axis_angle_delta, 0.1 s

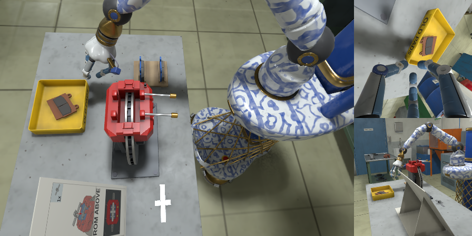R 662 -190 129, 48 5 -88, 86 -22 45, 25, tips 0 -21 147, 17 10 146, -18 10 147. Base. Camera 570 286 754, -21 -36 -91, -95 28 11

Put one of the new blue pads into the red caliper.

position: -5.7 -1.5 -0.3; rotation: 0.22 0.46 -0.86 21.2; gripper: 2.5; thumb: 0.0 0.0 0.0; index: 0.0 0.0 0.0; middle: 0.0 0.0 0.0
base: 0.0 0.0 0.0
